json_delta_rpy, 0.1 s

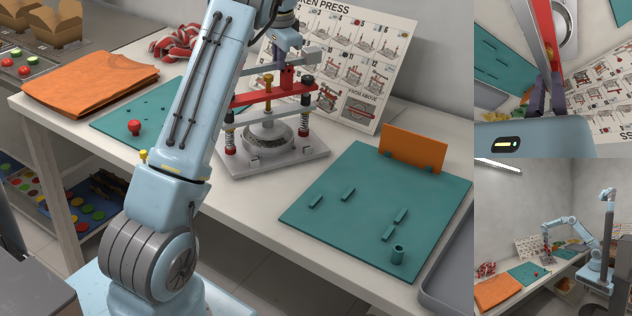R 622 172 1083, 0 -1 -100, 50 87 -1, 12. Base. Camera -248 -421 1580, 62 51 -59, 63 -78 -2

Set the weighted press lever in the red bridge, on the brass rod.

{"arm": {"position": {"x": -0.3, "y": -0.3, "z": -3.7}, "grip": 0.00}}
